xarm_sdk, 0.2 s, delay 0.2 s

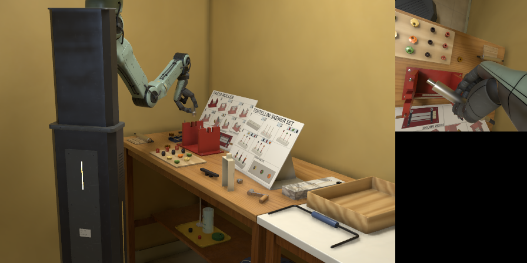R 679 -210 1063, 35 -58 -73, -5 77 -63, 18, tips 19 37 148, 30 74 151, 8 75 149, -14 52 68. Base. Camera -1750 -801 1523, 95 22 -23, 23 -97 1
arm.set_servo_cartesian([679.3, -210.4, 1063.3, -139.1, 14.2, -164.7])
arm.set_gripper_position(135)
arm.move_thumb(19.3, 37.1, 148.2)
arm.move_index(29.8, 74.3, 150.7)
arm.move_middle(7.7, 74.8, 149.3)
arm.move_ring(-14.1, 51.6, 67.8)
base.move(0.0, 0.0, 0.0)

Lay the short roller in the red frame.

arm.set_servo_cartesian([679.6, -245.3, 1036.2, -135.7, 5.8, -146.4])
arm.set_gripper_position(25)
arm.move_thumb(23.7, 72.0, 133.4)
arm.move_index(27.0, 52.4, 142.6)
arm.move_middle(6.9, 58.8, 141.5)
arm.move_ring(-14.2, 51.7, 67.8)
